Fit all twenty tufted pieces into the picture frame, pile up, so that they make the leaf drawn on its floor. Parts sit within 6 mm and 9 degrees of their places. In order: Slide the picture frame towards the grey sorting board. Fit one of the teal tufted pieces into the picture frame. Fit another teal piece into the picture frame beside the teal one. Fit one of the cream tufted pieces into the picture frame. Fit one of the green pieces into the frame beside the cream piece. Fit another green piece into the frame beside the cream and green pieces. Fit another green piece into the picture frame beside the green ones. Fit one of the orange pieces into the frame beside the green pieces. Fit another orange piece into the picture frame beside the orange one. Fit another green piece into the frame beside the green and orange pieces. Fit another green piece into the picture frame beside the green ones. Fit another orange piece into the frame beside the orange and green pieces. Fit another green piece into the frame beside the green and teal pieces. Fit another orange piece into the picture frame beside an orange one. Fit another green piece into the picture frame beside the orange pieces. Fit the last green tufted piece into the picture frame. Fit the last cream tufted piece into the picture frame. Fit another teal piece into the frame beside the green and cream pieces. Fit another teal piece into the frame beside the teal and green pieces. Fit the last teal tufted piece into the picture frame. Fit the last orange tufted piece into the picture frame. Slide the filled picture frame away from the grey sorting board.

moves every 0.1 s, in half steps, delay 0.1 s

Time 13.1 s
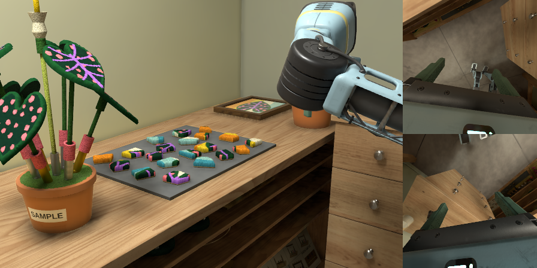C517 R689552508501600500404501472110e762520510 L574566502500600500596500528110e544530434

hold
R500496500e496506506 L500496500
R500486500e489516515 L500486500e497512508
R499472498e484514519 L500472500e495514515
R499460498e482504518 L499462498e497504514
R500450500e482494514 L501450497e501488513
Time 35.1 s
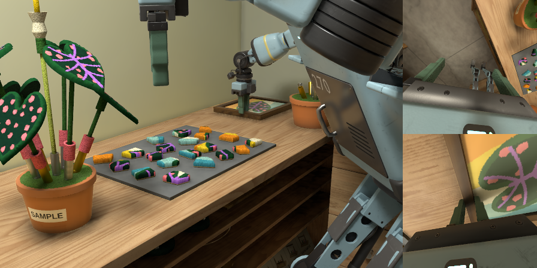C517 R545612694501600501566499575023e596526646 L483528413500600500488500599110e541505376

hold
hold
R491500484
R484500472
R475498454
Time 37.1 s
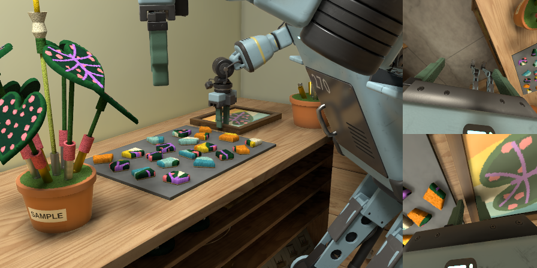C517 R519612644500600500565500576036e589524648 L483528413500600500488500599110e541505376

hold
hold
hold
hold
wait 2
R500494500
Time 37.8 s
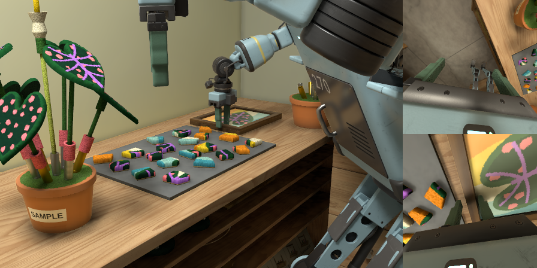C517 R520612644499600500565501576037e590524648 L482528413500600500488500599110e541505376

R500484500
R500474500
R499472498499500498531
R493476488
R487482473
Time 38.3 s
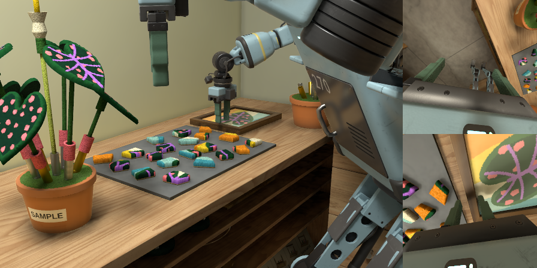C517 R519606644500600500565500576046e591524647 L483528413500600500488500599110e541505376

R476482451
R468480431e463504504
R457478410e446506505
R449478396
R444480389
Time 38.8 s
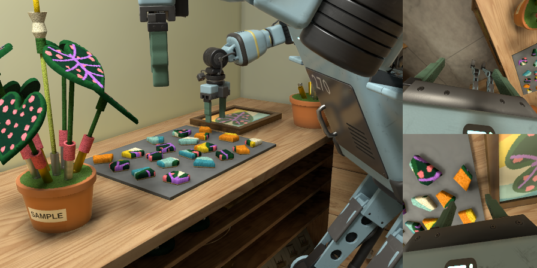C517 R511601626500600500565500576068e583524648 L483528413500600500488500599110e541506376

R445486386
R446490384
R447492385
R445496386e383490467
R445500386
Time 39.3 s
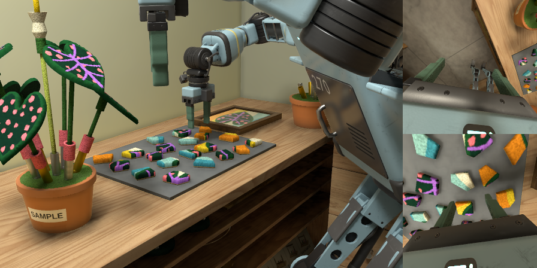C517 R498598599500600500565500576068e555523646 L482528413500600500488500599110e541506376

R445504386
R446512388
R447514390
R448516394e408504423
R457516410e425504427
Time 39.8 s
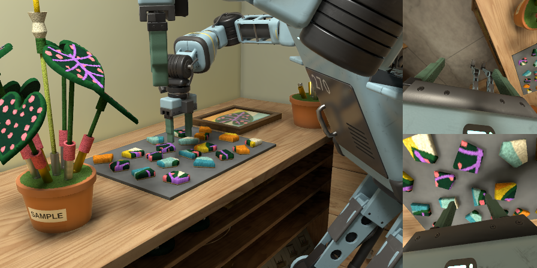C517 R483600569500600501565499576068e524523629 L482528413500600500488500599110e541506376

R467514429e445504440
R479512454
R487510473
R493506488
hold
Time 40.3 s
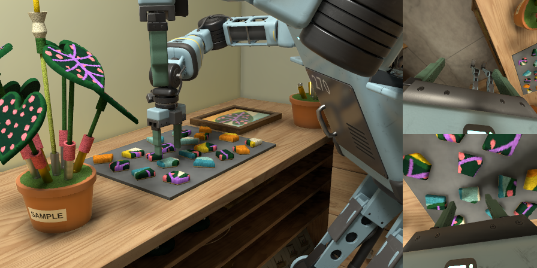C517 R475604552500600500565500576068e511524615 L482528413500600500488500599110e541506376

hold
hold
hold
R501512502499498498500
R502526504
R502534504
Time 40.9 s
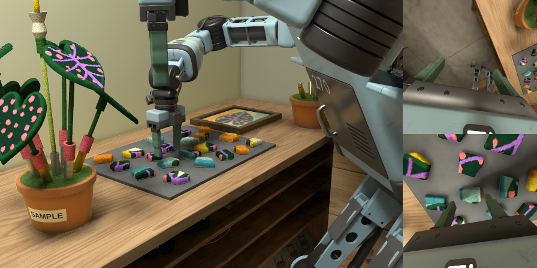C517 R474606552501600500565500576068e511525615 L483528413500600500488500599110e541506376

R500532500
R500524500
R500514500
hold
hold
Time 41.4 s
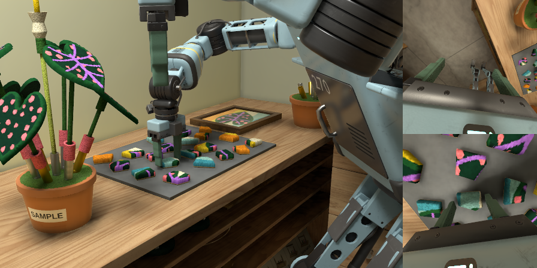C517 R475612552501600500565500576068e510528614 L482528413500600500488500599110e541506376

R500500500500500500480
hold
hold
hold
hold
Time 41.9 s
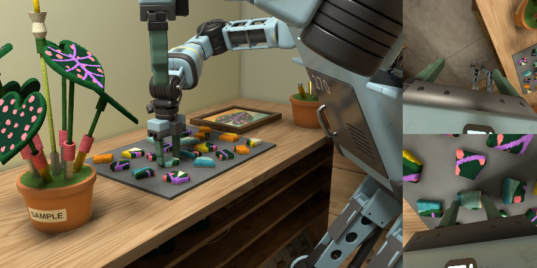C517 R475611552501600500565500576054e510528614 L483528413500600500488500599110e541506376

hold
hold
hold
R500514500500500500496
R500506500
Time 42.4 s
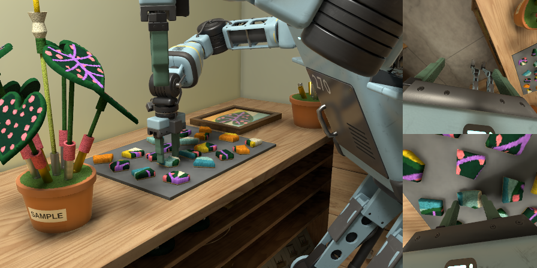C517 R475610552501600500565499576052e510527614 L483528413500600500488500599110e541506376

R500498500
R500488500
R500476500
R500472500
hold
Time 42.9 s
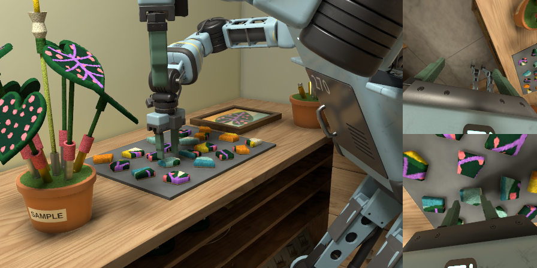C517 R475606552501600500564500576048e511526615 L482528413500600500488500599110e541506376

R500496500
hold
R500498500
R500494500
R500494500
R499496498 L500500500
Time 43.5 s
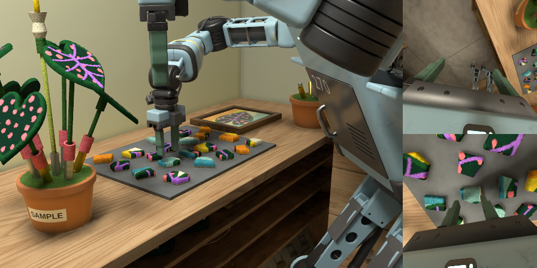C517 R475604552501600500565499576048e511525615 L483528413500600500488500599110e541506376

hold
hold
hold
R500496500500500500531
R500494500
hold
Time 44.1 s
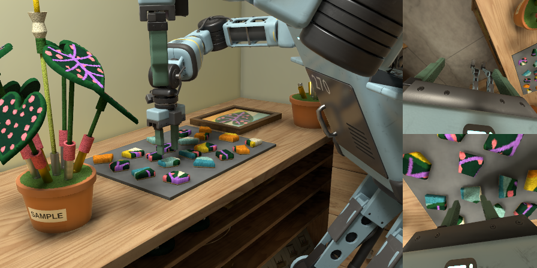C517 R475604552501600500565499576048e511525615 L483528413500600500488500599110e541506376

hold
hold
hold
hold
R502514504502500499490
R505528507502498499500
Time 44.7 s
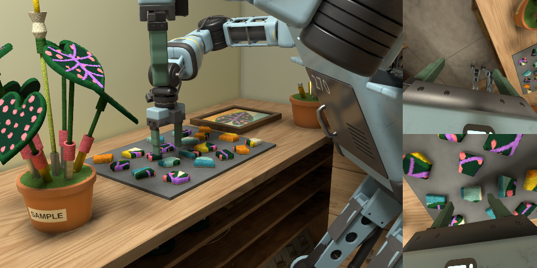C517 R474603552501600500565499576079e511525615 L483528413500600500488500599110e541506376

R504536505
R502534504
R501526502
R500516500
hold
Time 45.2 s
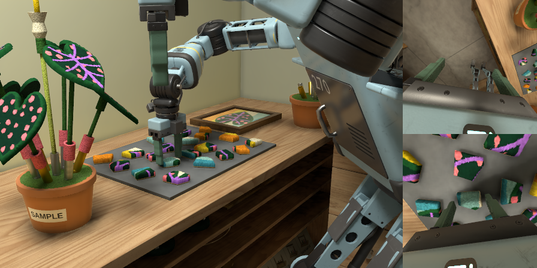C517 R475611553501600501564499577069e511528615 L482528413500600500488500599110e541506376

R500502500
R500500500500500500480
hold
R500500500
hold
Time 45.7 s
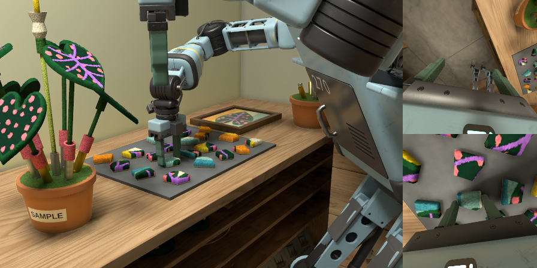C517 R475612553501600501564499577056e511529614 L483528413500600500488500599110e541506376

hold
hold
hold
R500514500500500500496
R500512500
